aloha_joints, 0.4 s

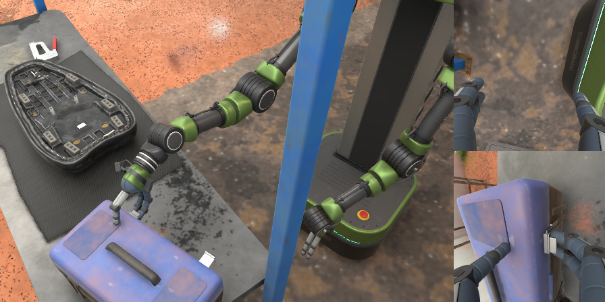R joints 6 56 47 20 -32 160, 934 -270 752, 55 5 -84, -83 -7 -55, 58, tips 0 -36 143, 12 39 147, -12 39 147. L joints -21 11 64 14 -112 22, 409 68 322, 0 0 -100, -100 0 0, 126, tips 0 75 145, 12 -74 147, -12 -74 147. Torso joints 293. Camera 1211 328 1679, -50 -44 -74, -66 75 0
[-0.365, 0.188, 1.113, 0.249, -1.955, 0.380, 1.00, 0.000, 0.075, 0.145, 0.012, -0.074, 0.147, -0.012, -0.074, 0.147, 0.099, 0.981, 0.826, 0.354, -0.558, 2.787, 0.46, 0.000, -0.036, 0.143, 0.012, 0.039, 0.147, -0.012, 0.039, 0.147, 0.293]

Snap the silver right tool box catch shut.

[-0.366, 0.186, 1.119, 0.249, -1.956, 0.381, 1.00, 0.000, 0.075, 0.145, 0.012, -0.074, 0.147, -0.012, -0.074, 0.147, 0.100, 0.868, 1.040, 0.332, -0.607, 2.823, 0.43, 0.000, -0.037, 0.143, 0.012, 0.040, 0.147, -0.012, 0.040, 0.147, 0.293]
